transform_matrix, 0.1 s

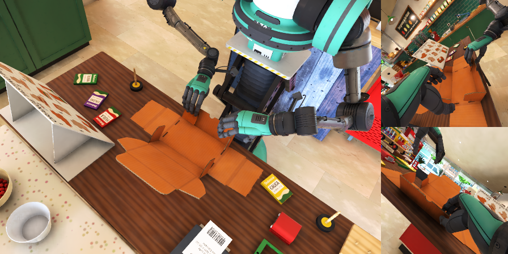R 332 -65 932, 57 19 -80, 76 25 60, 4, tips 17 42 121, 21 64 125, 4 58 124, -12 59 122, -27 61 109. L 399 128 1043, 10 -29 -95, -33 89 -31, 68, tips 15 -5 124, 21 -88 125, 4 -88 125, -12 -88 121, -28 -89 109. Base. Camera 913 310 1750, -50 -34 -80, -63 78 6
right matrix: -0.315 0.762 0.565 0.332 0.949 0.252 0.189 -0.065 0.002 0.596 -0.803 0.932; gripper: 0.004; thumb: 0.017 0.042 0.121; index: 0.021 0.064 0.125; middle: 0.004 0.058 0.124; ring: -0.012 0.059 0.122; little: -0.027 0.061 0.109
left matrix: -0.939 -0.328 0.101 0.399 -0.343 0.893 -0.291 0.128 0.005 -0.308 -0.951 1.043; gripper: 0.068; thumb: 0.015 -0.005 0.124; index: 0.021 -0.088 0.125; middle: 0.004 -0.088 0.125; ring: -0.012 -0.088 0.121; little: -0.028 -0.089 0.109
base: 0.000 0.000 0.000

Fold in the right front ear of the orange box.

right matrix: -0.317 0.763 0.564 0.330 0.948 0.254 0.190 -0.063 0.002 0.595 -0.804 0.932; gripper: 0.000; thumb: 0.018 0.061 0.112; index: 0.020 0.046 0.119; middle: 0.004 0.054 0.122; ring: -0.012 0.057 0.122; little: -0.027 0.059 0.109
left matrix: -0.939 -0.328 0.101 0.397 -0.343 0.893 -0.290 0.127 0.005 -0.307 -0.952 1.043; thumb: 0.015 -0.006 0.124; middle: 0.004 -0.088 0.126; little: -0.028 -0.091 0.109
